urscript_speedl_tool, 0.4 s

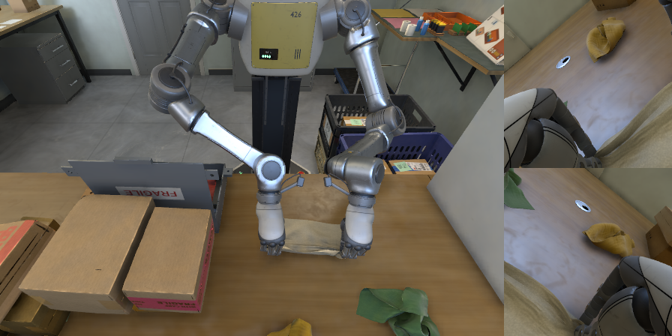R 56 663 368, 0 100 0, 1 0 -100, 0, tips 17 43 133, 18 59 134, 7 48 70, -11 45 62. L 249 663 359, 0 100 -1, 15 1 99, 0, tips 17 -43 133, 18 -59 135, 7 -49 70, -11 -46 62. Base. Camera 682, -1 69 72, 100 1 0

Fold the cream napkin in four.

speedl(in_tool([0.000, 0.015, 0.000, 0.00, 0.00, 0.00]), a=5) # right
rq_move(243) # right
set_thumb([-0.002, -0.023, 0.004]) # right
set_index([-0.004, 0.019, 0.004]) # right
set_middle([0.000, -0.001, 0.016]) # right
set_ring([0.000, -0.003, 0.015]) # right
speedl(in_tool([-0.002, -0.014, 0.000, 0.00, 0.00, 0.00]), a=5) # left
rq_move(245) # left
set_thumb([-0.002, 0.018, 0.002]) # left
set_index([-0.002, -0.018, 0.002]) # left
set_middle([0.000, 0.007, 0.014]) # left
set_ring([0.000, 0.004, 0.016]) # left
set_base([0.000, 0.000, 0.000])
